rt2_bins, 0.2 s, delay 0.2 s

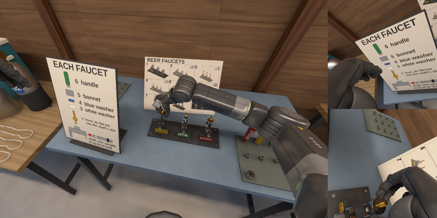R 523 -84 129, -1 -1 -100, 88 47 -1, 30, tips 15 24 125, 23 70 126, 7 69 125, -10 40 67, -21 39 59. L 342 269 423, 0 0 -100, -100 0 0, 96, tips 15 12 123, 21 -106 124, 4 -106 125, -13 -107 122, -28 -104 102. Base. Head -9 45. Camera 72 -13 620, 69 -11 -71, -16 -99 0

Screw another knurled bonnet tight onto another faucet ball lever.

0 128 128 128 128 128 128 194 128 128 128 128 125 128 128 124 128 128 128 128 128 128 128 128 128 128 128 128 128 0 128 128 128 128 128 128 128 128 128 128 128 128 128 128 128 128 128 128 128 128
